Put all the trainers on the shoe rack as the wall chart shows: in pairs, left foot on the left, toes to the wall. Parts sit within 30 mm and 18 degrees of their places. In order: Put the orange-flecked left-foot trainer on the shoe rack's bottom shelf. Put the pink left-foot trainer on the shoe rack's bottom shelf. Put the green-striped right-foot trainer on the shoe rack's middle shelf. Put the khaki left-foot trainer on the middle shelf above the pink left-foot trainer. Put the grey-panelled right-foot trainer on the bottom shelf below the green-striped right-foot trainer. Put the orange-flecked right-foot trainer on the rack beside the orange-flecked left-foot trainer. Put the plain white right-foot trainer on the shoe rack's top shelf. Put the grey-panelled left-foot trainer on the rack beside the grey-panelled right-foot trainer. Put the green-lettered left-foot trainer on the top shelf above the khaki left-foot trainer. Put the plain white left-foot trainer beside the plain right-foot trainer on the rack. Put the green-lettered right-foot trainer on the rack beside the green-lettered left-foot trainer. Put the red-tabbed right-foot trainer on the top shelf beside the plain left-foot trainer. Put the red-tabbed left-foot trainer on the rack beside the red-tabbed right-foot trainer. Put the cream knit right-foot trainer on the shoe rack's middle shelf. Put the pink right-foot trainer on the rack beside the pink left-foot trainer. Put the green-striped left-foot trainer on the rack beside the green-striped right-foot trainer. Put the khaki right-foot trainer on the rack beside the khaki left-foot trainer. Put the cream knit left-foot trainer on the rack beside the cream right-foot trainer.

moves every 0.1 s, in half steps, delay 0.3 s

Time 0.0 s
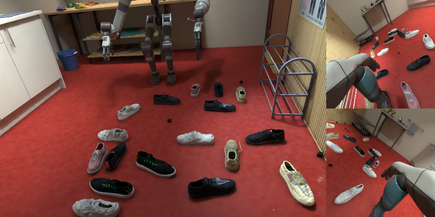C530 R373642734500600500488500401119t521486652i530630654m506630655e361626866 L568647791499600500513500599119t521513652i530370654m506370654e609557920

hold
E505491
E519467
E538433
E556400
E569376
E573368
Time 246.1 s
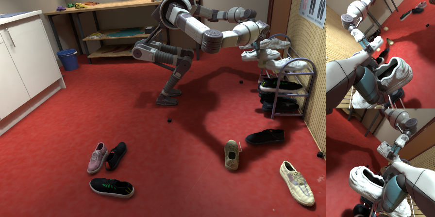C530 R673654680516599497521499598069t521515653i529604654m506605655e567595594 L688654755520598494522502597066t521486653i530401655m505399655e624609877

R588500482e559504539 L594500481e540500437
R578498484e555502538 L584498483500500498500e537496439
R569498486500500500500e550500535 L574498485500500500500e533494444
R559504488 L564500485e528494449
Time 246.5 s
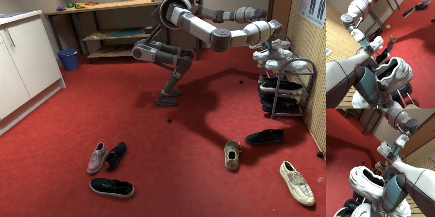C530 R693655676516599497521499598069t521515653i529604654m506605655e581597602 L709655750520598494522502597066t521486653i530401655m505399655e634610864

R549516488498502502500t501519498i500487499m500494499 L556506486500498500500e525494452
R537530490t500506500i500496500m500498500 L545518491500498500500
R527536494500500500500t500499500i500501500m500501500 L535534493500500502500t500479498i500513499m500508499
R520538496500500500500 L525540495t500493500i500505500m500503500
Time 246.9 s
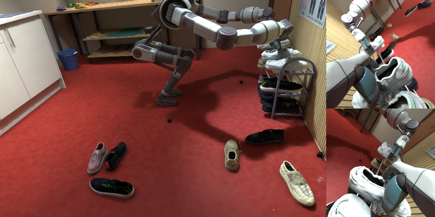C530 R707656673515599498521499598069t521515653i529604654m506605655e592598610 L724655747519598493522502597066t521486653i530401655m505399655e641609851

R514532497m500501500 L518538496t500501500i500499500m500499500
R507520496t500499500i500499500 L510526500
R504510499t500498500i500502500m500502500 L506516499500500500500t500500499
Rt500492500i500506500m500506500 L504506499t500500499i500500499m500499500
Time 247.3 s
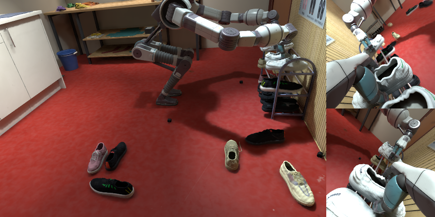C530 R713664671514599498521499598074t522513653i530607654m506608655e597601616 L731662745517598494522502597068t521487654i530400655m505398655e644611842

Rt499488499i500510500m500511499 Lt500502500i500498500m500497500
Rt499486499i500509500 L500504502t500504500i500493500m500493500
Rt500488499i500504500m500504500 Lt500507500i500489500m500490499
Rt500491499i500499500m500499500 Lt500508500m500493500
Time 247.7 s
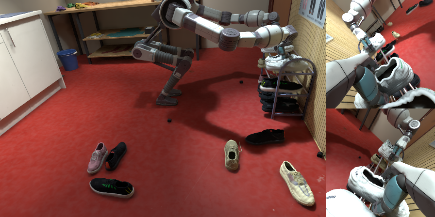C530 R714666671514599497521500598082t522508654i530611655m505612655e598602617 L732665745517598494522502597073t522490653i530398654m505397655e645612840

Rm500497500 Li500496500m501497500
Rt500497500
Rt500499500 Li500501500
Rt500501500
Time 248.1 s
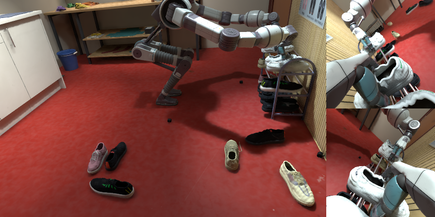C530 R714666671514599497522500598100t521497653i530616655m505617654e598602617 L732666745517598494522502597089t522497653i530387654m505387655e644612840

Rt500503500 L498500500t500499500
Rt500505500
Lt500497500
hold
hold
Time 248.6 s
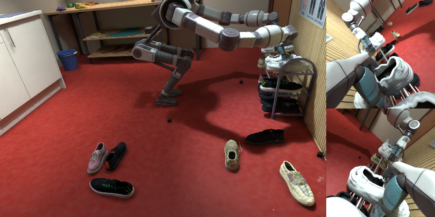C530 R714666671514599497522500598099t521496653i530615655m506616654e598602617 L732666745517598494522502597091t521499653i530388654m506388655e644612840

R500494500t500499500i500502500m500502500 L500494502t500501500i500498500m500499500
R500484502 L500484502
R500466502 L500464502
R500448502 L500446500
R498434500e504466489 L500432500e511468512
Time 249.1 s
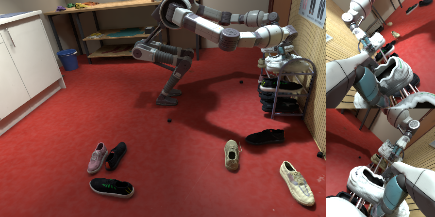C530 R714666671514599497521500598095t522500653i530616655m506616654e598602617 L732665745517598494522502597089t522497653i530388654m506388655e644612840

R494430501e501464485 L494430501t500501500i500499500m500499500
R478438504t500497500i500502500m500502500e487470478 L477440507t500502500i500498500m500497500
R455452511 L455454511
R426470515 L428472517
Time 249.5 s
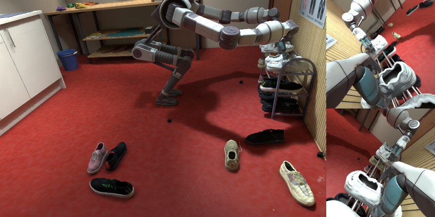C530 R714656672514599497522500598098t521499653i530617655m505618654e598598615 L732655746517598494522502597091t521498653i530386654m506387655e646608842

R404484520 L404486522
R392494522e428494445 L391494524500500500500e454506585
R388496523e426490448 L386496523e452500583
R386498523e425492452 L387496525e453498577
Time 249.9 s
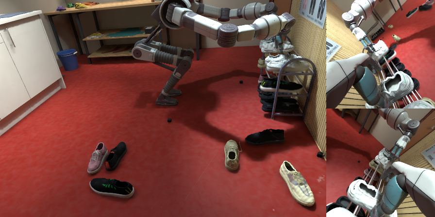C530 R705645674515599497522500598102t521496653i530619655m505619654e592593609 L723645748518598494522502598095t521499653i530385654m506384655e643605851

R388502523e426494458 L389500525t500501500i500499500m500499500e451500571
R395516517t500498500i500503500m500503500e429496463 L395510528t500505500i500495500m500496500e448500566
R400534510e430502469 L400524531501500504500t500507500i500493500m500494500e447500562
R407556503501498504500e432508475 L411546535e445504558
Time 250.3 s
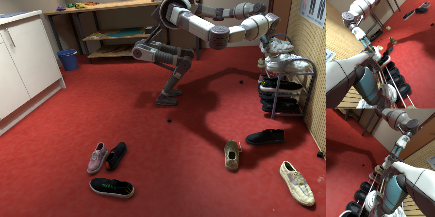C530 R682644678515599497522500598103t521496653i530619655m505619654e576592597 L700644753519598494522502598095t521499653i530385654m506384655e633605868

R414572497e434512479 L420566539501500504500e442508555
R419580494e435512481 L427576544e441508553
R417580493e437510482 L429578543501500504500e441504551
R417580493500500502500e438508484 L429578543501500504500e442500547
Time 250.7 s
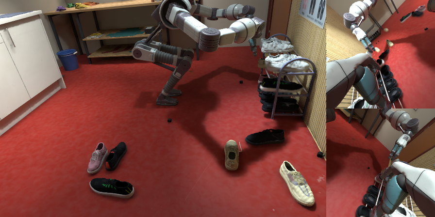C530 R660650681514599497521500598107t521494653i530622655m505622654e561592590 L679648759518598495522501598107t521506653i530378654m506379655e622606882

R417578493e440506488 L427578544501500504500
R417580495e443504489 L427580544501500504500
R417580495500498502500 L429578543
R417580493 L429578543503500504500
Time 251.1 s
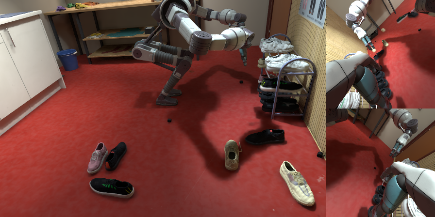C530 R641669680513599497521500598107t521494653i530622655m505622654e544594586 L661666769516599495521501598109t521507653i530377654m506378655e606606895

R419580492501500504500 L427578544
R419580492 L427578544501500504500
R417580495 L428578545
R417578495 L429578543500498502500
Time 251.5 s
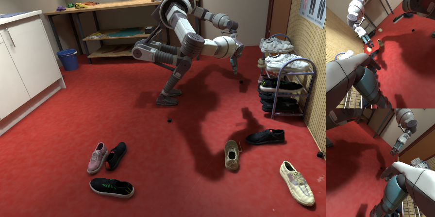C530 R625683679512599498521500598107t521494653i530622655m505622654e535595585 L648681777514599496521501598109t521507653i530377654m506378655e597605901

R417578495500498502500e469500498 L429578543502498502500
R425572493 L431576543503500504500
R436564495 L435572540
R454544497 L447558531e482494510
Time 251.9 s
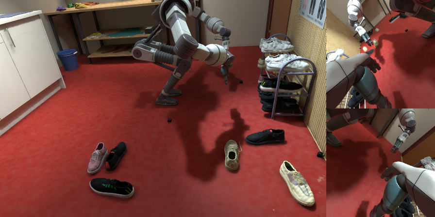C530 R608700677511599498521500598107t521494653i530622655m505622654e526596584 L633697787512599497520501598109t521507653i530377654m506378655e587603907

R473524497 L464540522e491494506
R489508498 L482518512500500502500
L493506504
hold
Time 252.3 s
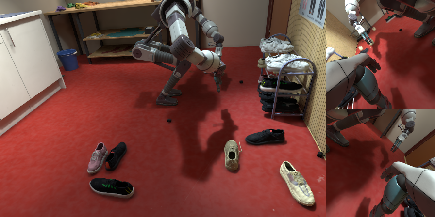C530 R594713676511599498520500598107t521494653i530622655m505622654e521597584 L619712795511599498520500598109t521507653i530377654m506378655e581602910

hold
hold
B500500499
B505497490
B514491473
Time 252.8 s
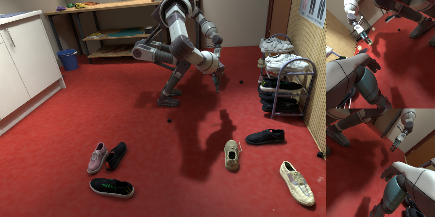C530 R593714676510599498520500598107t521494653i530622655m505622654e521597584 L617714796510599498520500598109t521507653i530377654m506378655e581602910

B524483454
B531478441
B534476437
B532478440
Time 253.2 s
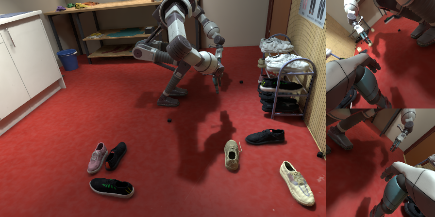C530 R591714668510599497525500597107t521494653i530622655m505622654e517597581 L621714787510599497525501597109t521507653i530377654m506378655e588602905

B526482450
B517488466
B507494485
hold
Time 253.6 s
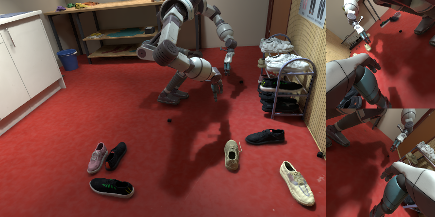C530 R584714639510599496542500591107t521494653i530622655m505622654e496597567 L635714750509599496542500591109t521507653i530377654m506378655e623602873

hold
hold
hold
hold
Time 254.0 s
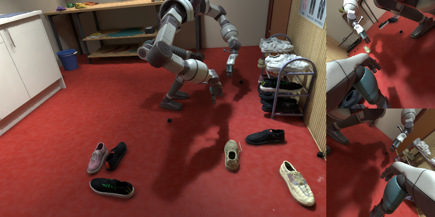C530 R582714632510599495545500589107t521494653i530622655m505622654e488597563 L637714742509599495546500589109t521507653i530377654m506378655e633602861

hold
R512502496500506500500
R525502492500512500500
R546506485500522500500
R563508479500532500500
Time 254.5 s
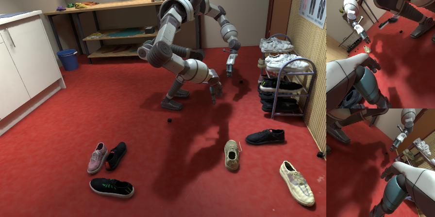C530 R582714632510599495545500589107t521494653i530622655m505622654e488597563 L637714742509599495546500589109t521507653i530377654m506378655e633602861

R574508473500538500500
R577508470500538500500
R576510468499540498500
R574510464499540498500
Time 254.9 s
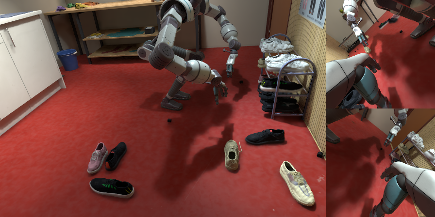C530 R590715629508599494558500581107t521494653i530622655m505622654e491601563 L637714742509599495546500589109t521507653i530377654m506378655e633602861

R569510465499540498500
R569508463499540498500e517544516
R567508459499540498500e517544516
R564508458499540498500e517548520
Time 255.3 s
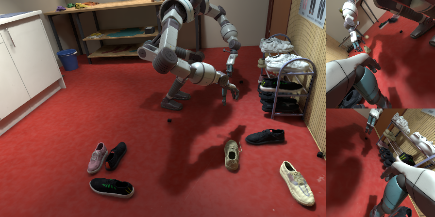C530 R606718623506600492579500561107t521494653i530622655m505622654e495609565 L637714742509599495546500589109t521507653i530377654m506378655e633602861

R561510457499540498500e516550523
R559510457497540499500e517550525
R556510456497540499500e520550526
R551510456497540499500e520550526
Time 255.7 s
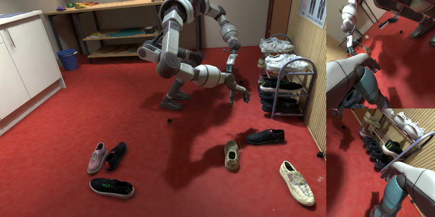C530 R620719615503600491593500536107t521494653i530622655m505622654e499618569 L637714742509599495546500589109t521507653i530377654m506378655e633602861

R549510455497540499500e523548527
R545510457499540498500
R543510456499540498500
R540512455497540499500
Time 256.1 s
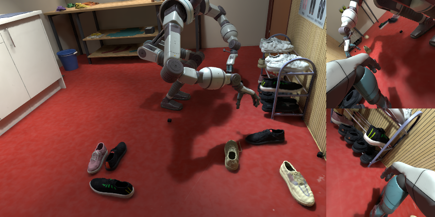C530 R632721605500600490600500508107t521494653i530622655m505622654e504628574 L637714742509599495546500589109t521507653i530377654m506378655e633602861

R537512459498540501500
R535510459498540501500
R533508459497540499500e536534527
R531510459497540499500
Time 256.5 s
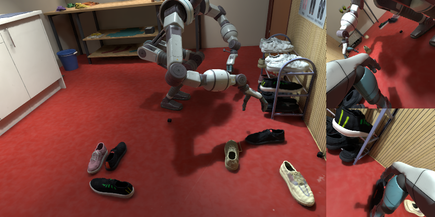C530 R641724596498600491598500479107t521494653i530622655m505622654e509637579 L637714742509599495546500589109t521507653i530377654m506378655e633602861

R527510461498540501500
R524512463498538501500
R523510466498538501500
R519510468498540501500
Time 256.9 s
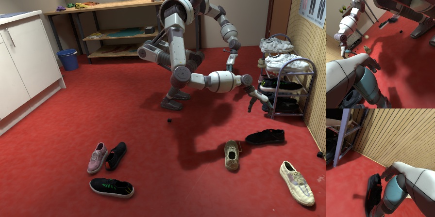C530 R648726587495600491588500452107t521494653i530622655m505622654e516645585 L637714742509599495546500589109t521507653i530377654m506378655e633602861

R519510470498540501500
R517512471498540501500e545520526
R516510474498540501500
R514510475498540501500
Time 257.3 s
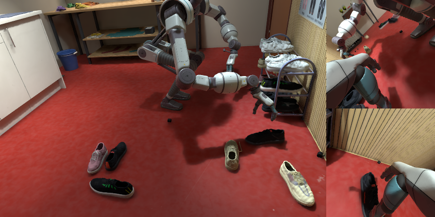C530 R653728580493600494571501429107t521494653i530622655m505622654e525651592 L637714742509599495546500589109t521507653i530377654m506378655e633602861

R511510478498538501500
R509510482498538501500
R510510484498540501500
R509510487498540501500e550508528
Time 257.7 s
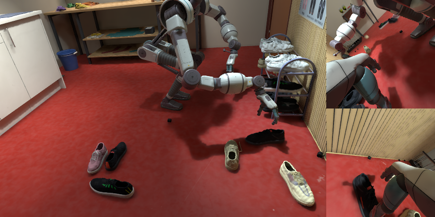C530 R656730574491600496547501412107t521494653i530622655m505622654e534655597 L637714742509599495546500589109t521507653i530377654m506378655e633602861

R509512491498538501500e552504527
R508514494498536501500e550506528
R507528496501532502500
R504544498501524502500
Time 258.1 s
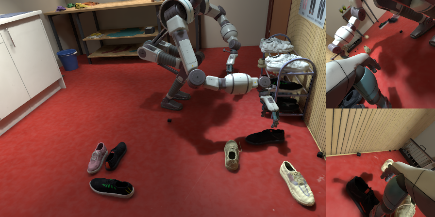C530 R658732570490599498520500402107t521494653i530622655m505622654e544658604 L637714742509599495546500589109t521507653i530377654m506378655e633602861

R502554499498512501500
R502554499497504499500
R500540500
R501520502
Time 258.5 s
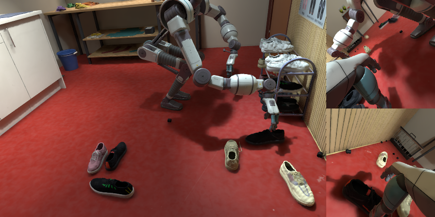C530 R659738569489599501497501400107t521494653i530622655m505622654e553660610 L637714742509599495546500589109t521507653i530377654m506378655e633602861

R500506500
hold
hold
hold
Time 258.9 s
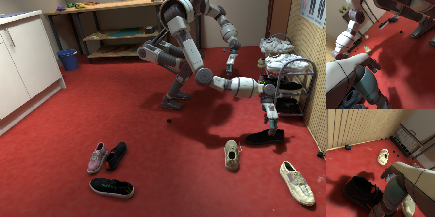C530 R659746569490599501495500400107t521494653i530622655m505622654e556661613 L637714742509599495546500589109t521507653i530377654m506378655e633602861

R500514500
R500530500t500504500i500498500m500498500
R501552502t500508500i500495500m500494500
R501568502t500511500i500492500m500491500e530498519
R499572503500500500500t500511500i500490500m500489500
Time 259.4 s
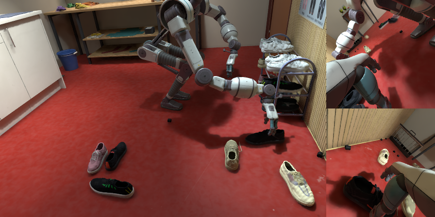C530 R659747569490599500495500400107t521494653i530622655m505622654e556661614 L637714742509599495546500589109t521507653i530377654m506378655e633602861

R497564499t500511500i500489500m500489500
R501542502t500511500i500489500m500489500
R500520500t500512500i500489500m500489500
Rt500505500i500498500m500499500
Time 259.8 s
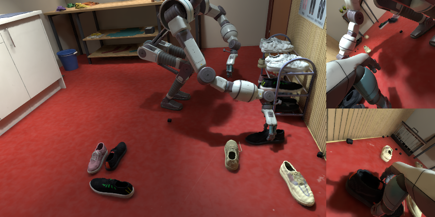C530 R659760569489599501495500400088t522505653i530614655m505613654e562661618 L637714742509599495546500589109t521507653i530377654m506378655e633602861

Rt501516500i500493500m501496500
Rt502527498i500487499m501493499
R498506501t502530497i500483499m501491499
Rt502530496i500481499m500488499
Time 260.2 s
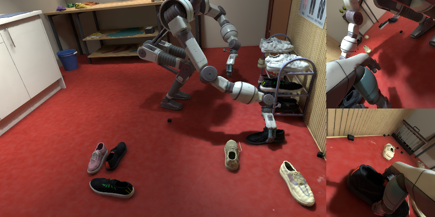C530 R659765569490599501495500400075t521510653i530605655m505607654e565661620 L637714742509599495546500589109t521507653i530377654m506378655e633602861

Ri500480498m500487499
R498504501
R498496501
R498482501
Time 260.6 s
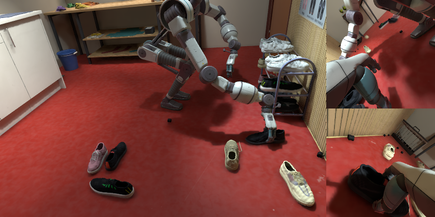C530 R660765569490599501495500400069t521515653i530604655m506606654e565661620 L637714742509599495546500589109t521507653i530377654m506378655e633602861

R498454501
R502426499
R501402497
R500392500e464492460
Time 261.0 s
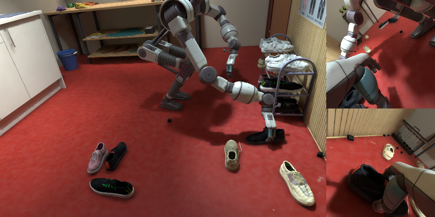C530 R659762569490599501495500400067t521515653i530602654m506604654e562661619 L637714742509599495546500589109t521507653i530377654m506378655e633602861

R498390505501496502500e464488460
R495398516501492502500e464490465
R487418536501482502500e451498471
R481438555501472502500e443502475
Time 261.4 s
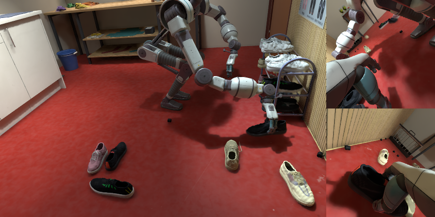C530 R659744569490600500495500400067t521515653i530602654m506604654e555661613 L637714742509599495546500589109t521507653i530377654m506378655e633602861

R476454571501466502500e437502478
R474458576501462502500
R471462580501460502500
R473462579501460502500
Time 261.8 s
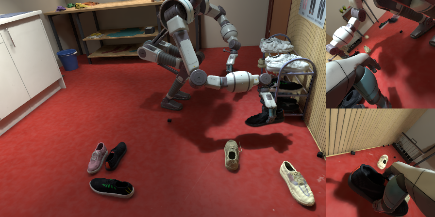C530 R656728578490599499511500401067t521515653i530602654m506604654e545660607 L637714742509599495546500589109t521507653i530377654m506378655e633602861

R476462580501460502500
R476462580501460502500e456486475
R475462578503460501500e461484473
R475462578503460501500t503527496i499484498m500490498e465484475
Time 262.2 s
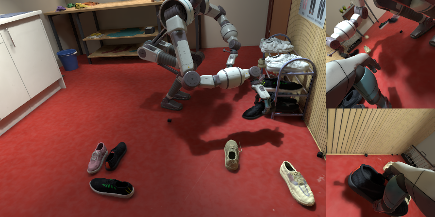C530 R650720595490599495538499408067t521515653i530602654m506604654e533660603 L637714742509599495546500589109t521507653i530377654m506378655e633602861

R477462577501460502500e469486480
R478460576500460500500e476484479
R480462575500460500500e480482479
R480462575501460502500e484482481
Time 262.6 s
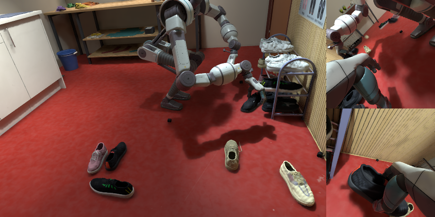C530 R645713611491599492563500422067t522515653i530602654m506604654e524657598 L637714742509599495546500589109t521507653i530377654m506378655e633602861

R482460574501460502500e489484483
R484460573503460501500e493484481
R484462573503460501500e497484481
R485462571500460500500e503484483
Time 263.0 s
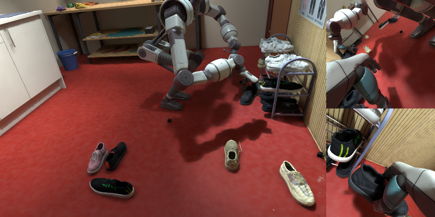C530 R641705627493599489583500444067t523515653i530602654m506604654e520654594 L637714742509599495546500589109t521507653i530377654m506378655e633602861

R487462572500460500500e506486486
R488462569500460500500e512486487
R490462568501462502500e515486486
R490462568501462502500t500528496e520486487
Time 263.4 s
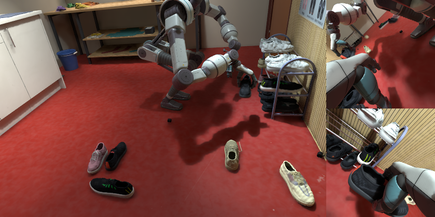C530 R637697642497599488595500470067t523515653i530602654m506604654e519651591 L637714742509599495546500589109t521507653i530377654m506378655e633602861

R492460567502460499500e523486488
R493460566500460500500e525488487
R494462564500460500500e531486491
R497462564501460502500e537486493
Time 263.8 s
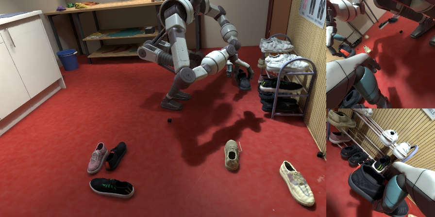C530 R635689658500599487600500501067t522515653i530602654m506604654e523648588 L637714742509599495546500589109t521507653i530377654m506378655e633602861

R496462563501460502500e541486492
R499460564502460499500e544486493
R501460563502460499500
R501460560500460500500
